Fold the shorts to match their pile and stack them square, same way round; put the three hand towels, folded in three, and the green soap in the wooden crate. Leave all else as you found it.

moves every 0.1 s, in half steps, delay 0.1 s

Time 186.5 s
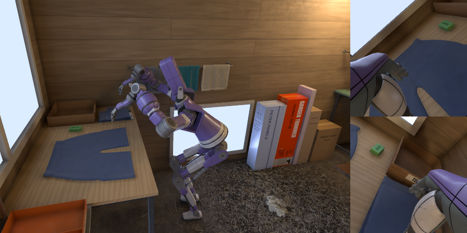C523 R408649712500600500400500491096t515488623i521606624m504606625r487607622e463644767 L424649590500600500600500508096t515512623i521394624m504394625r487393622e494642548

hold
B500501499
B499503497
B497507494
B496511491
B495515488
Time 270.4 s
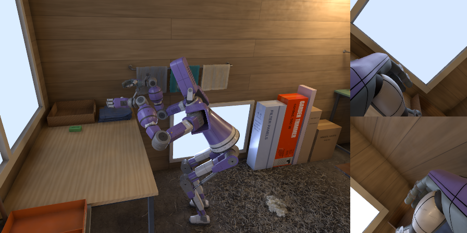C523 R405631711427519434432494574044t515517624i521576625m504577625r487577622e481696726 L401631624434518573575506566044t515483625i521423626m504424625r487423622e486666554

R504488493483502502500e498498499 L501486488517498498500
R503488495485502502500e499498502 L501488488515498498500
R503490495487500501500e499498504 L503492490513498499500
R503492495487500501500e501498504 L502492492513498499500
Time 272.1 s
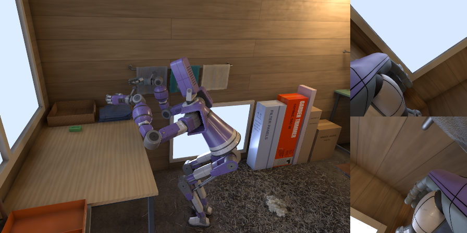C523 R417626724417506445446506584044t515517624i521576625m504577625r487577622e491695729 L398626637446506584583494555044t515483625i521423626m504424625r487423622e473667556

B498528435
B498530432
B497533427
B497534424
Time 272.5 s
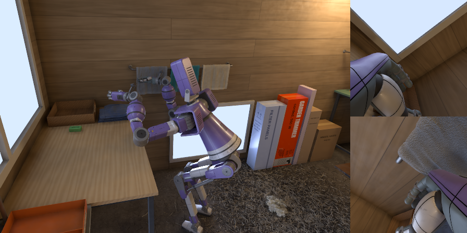C523 R436627742406506466466506594044t515517624i521576625m504577625r487577622e510695729 L398627662466506594594494534044t515483625i521423626m504424625r487423622e450667566

B498534421
B498535420
B498536419
B498536419
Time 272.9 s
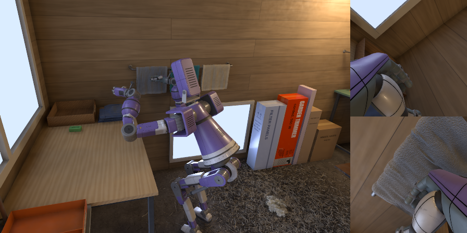C523 R457627754401506487487506599044t515517624i521576625m504577625r487577622e525695726 L403627684487507599599494513044t515483625i521423626m504424625r487423622e436667578

B498535421
B498536419
B497534423
B497532428
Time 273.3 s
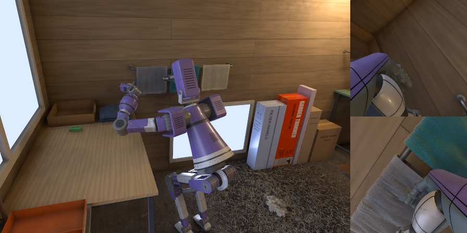C523 R483626762401506512512506599044t515517624i521576625m504577625r487577622e543695719 L414627708512506599599494488044t515483625i521423626m504424625r487423622e420667597

B498530431
B498529435
B498527439
B498523447
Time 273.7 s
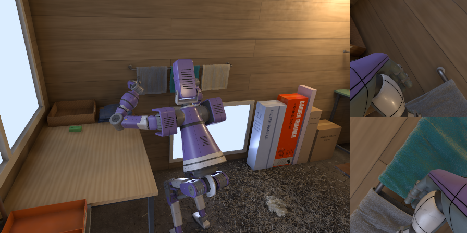C523 R509626763406506534534506594044t515517624i521576625m504577625r487577622e559695706 L429627726534506594594494466044t515483625i521423626m504424625r487423622e408667620

B498520454
B498518460
B498515466
B499511475
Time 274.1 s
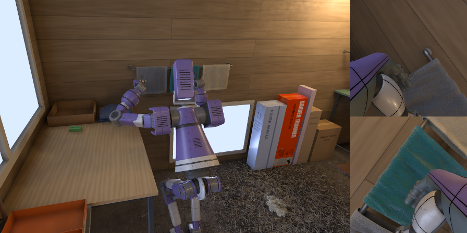C523 R522626762411506545545506589044t515517624i521576625m504577625r487577622e564695700 L438627734545506589589494455044t515483625i521423626m504424625r487423622e406667630

B499507484
B500504491
hold
hold
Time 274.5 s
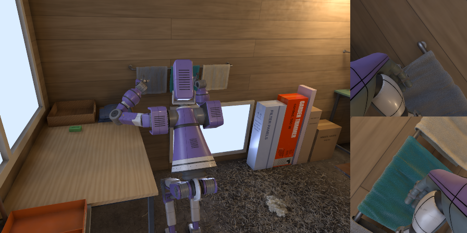C523 R527626761413506549549506587044t515517624i521576625m504577625r487577622e567695697 L442626737549506587587494451044t515483625i521423626m504424625r487423622e405667635

hold
hold
hold
hold
R484498500e506496502 L493498502
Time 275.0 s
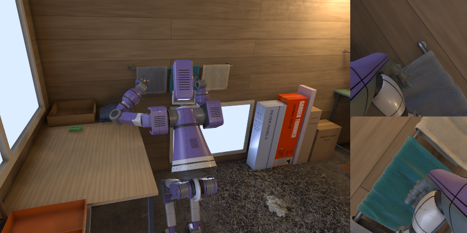C523 R527626761413506549549506587044t515517624i521576625m504577625r487577622e567695697 L442627737549506587587494451044t515483625i521423626m504424625r487423622e405667635

R463496498502500501500e507492504 L484496504502500501500
R451494499e497490505 L478494506
R448492503502500501500e492486508 L475494508502500501500
R443492505502500501500e492484508 L472490511504500501500
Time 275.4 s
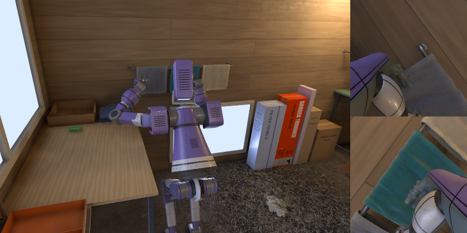C523 R519625761413506549549505587044t515517624i521576625m504577625r487577622e567693697 L438626738549506587587494451044t515483625i521423626m504424625r487423622e404667634

R438492506504500501500e483484508 L471492515
R437492510e487480509 L470492519502500501500
R440492515504498501500e489476511 L471492523504500501500
R445492519e491476510 L474492526
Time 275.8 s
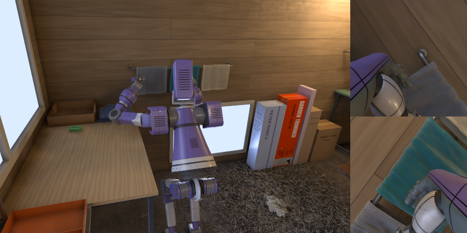C523 R505623763413504549549504587044t515517624i521576625m504577625r487577622e564689699 L432623742549504587587496451044t515483625i521423626m504424625r487423622e404666634

R449494520502500501500e493474511 L476494529502498501500
R455494521504500501500e497472512 L478494529504498501500
R462496525504500501500e499474510 L482496528504500501500
R468496527504500501500e492478506 L484496531504500501500
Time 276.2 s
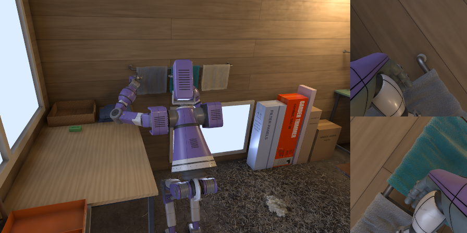C523 R494622768413502548548502587044t515517624i521576625m504577625r487577622e563683702 L427622748549503587587498451044t515483625i521423626m504424625r487423622e405666637

R472496528504500501500e492478506 L484496531
R475498524e500480506 L486498527504500499500
R484496521502500501500e500482506 L490496522
R493498513e499492502 L494498513
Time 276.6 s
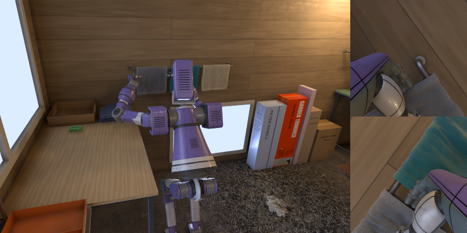C523 R488621773412501548548500588044t515517624i521576625m504577625r487577622e562678703 L423621755549500587587499451044t515483625i521423626m504424625r487423622e407666641

Re500498500
hold
hold
R498500508 L498500508
R495500517 L495500517
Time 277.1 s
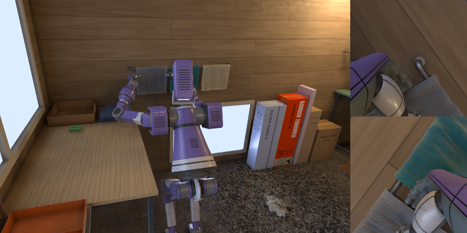C523 R488621774412501548548500588044t515517624i521576625m504577625r487577622e561677704 L423621756549500587587500451044t515483625i521423626m504424625r487423622e408666643

R494500521 L494500523
R494500523 L494500523
R494498523e497486503 L494500523
R492498523e505482503 L494500523
